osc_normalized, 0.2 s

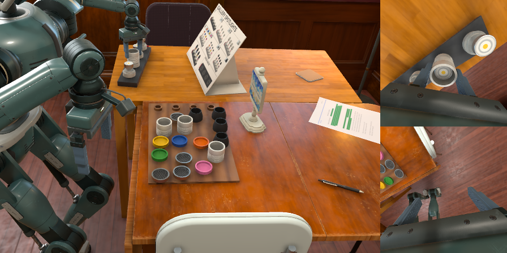R 399 -330 319, 1 0 -100, 0 -100 0, 110. L 161 613 88, -1 1 -100, -67 -74 0, 54. Base. Camera 693 -911 838, -13 80 -58, 98 20 5

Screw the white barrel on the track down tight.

[0.000, 0.000, 0.000, 0.000, 0.000, 0.000, -1.00, 0.006, -0.004, -0.001, 0.003, 0.004, -0.669, 0.05, 0.000, 0.000, 0.000]
